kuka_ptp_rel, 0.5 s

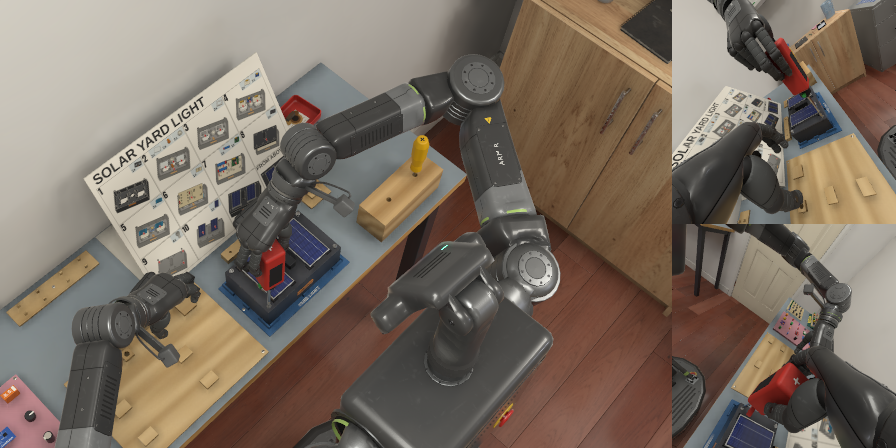R joints 107 37 -95 112 116 -52 -19, 370 -5 1064, -3 5 -100, 2 100 5, 34, tips 22 19 125, 22 70 125, 4 67 125, -10 44 56, -22 42 50. L joints 85 59 -84 108 113 -53 -38, 433 150 986, 3 -14 -99, -20 97 -14, 64, tips 15 -8 124, 24 -86 125, 6 -86 125, -10 -40 66, -22 -39 60. Torso joints 300. Base. Camera -116 462 2347, 30 -41 -86, -73 -68 6

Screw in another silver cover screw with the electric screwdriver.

R: PTP_REL {A1 4.57, A2 -0.41, A3 -1.17, A4 -1.87, A5 -0.12, A6 0.20, A7 5.89}
R: GRIP(19.6)
R: SET_thumb({thumb_x -2.7, thumb_y -0.9, thumb_z 0.1})
R: SET_middle({middle_x 0.4, middle_y -0.1, middle_z -1.2})
L: PTP_REL {A1 -0.13, A2 -0.07, A3 -0.06, A4 -0.11, A5 -0.02, A6 0.07, A7 -0.10}
SET_torso({t1 0.9})
